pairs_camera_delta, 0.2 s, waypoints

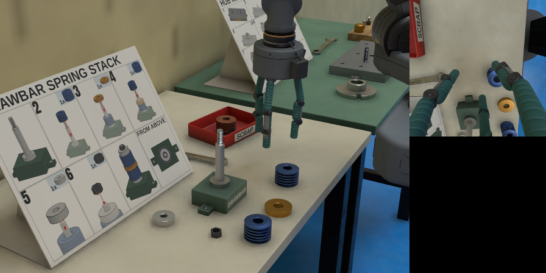R 147 -7 1316, -1 91 42, 99 -4 11, 76. Camera 631, 0 -91 -41

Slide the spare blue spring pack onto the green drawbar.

position x=+20 y=+21 z=-39 rotation rx=-0.6 ry=+0.1 rz=-0.4
